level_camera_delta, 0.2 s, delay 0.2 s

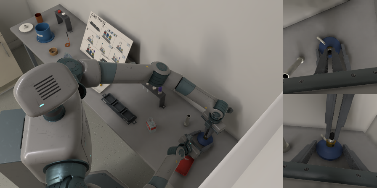R 380 1341 674, 73 42 54, 59 0 -81, 89. L 386 1293 677, 0 100 0, 54 0 -84, 12. Base. Camera 2207, 1 81 59, 100 -1 0

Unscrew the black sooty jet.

R500501500500500500490 L500500499500380500488 B500500500
